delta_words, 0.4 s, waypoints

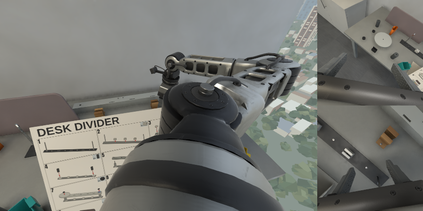R 20 384 515, -20 97 10, 36 -2 93, 76. L -482 125 -215, -51 70 51, 71 0 71, 110. Base. Head -75 38. Camera 1252, 0 62 79, 100 0 0

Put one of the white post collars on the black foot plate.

R right 54 up 16 away 40 tipaway 4 cw 23 tipleft 8 L down 1 B500500500
